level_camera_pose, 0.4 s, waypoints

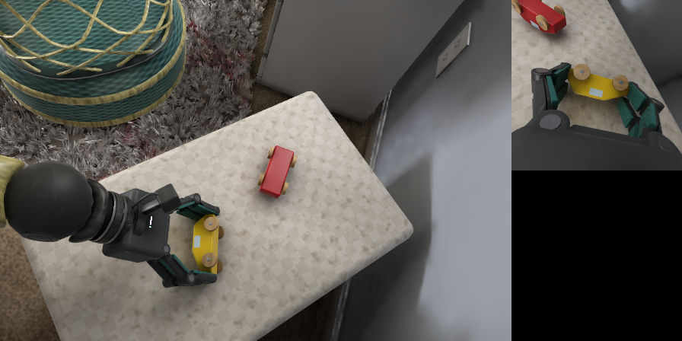R 14 577 134, 74 67 -3, -1 -3 -100, 89. Camera 1054, 15 90 41, 99 -17 0
R504644284574567497499497400089

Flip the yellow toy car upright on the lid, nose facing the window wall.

R503641284561579494513482402079
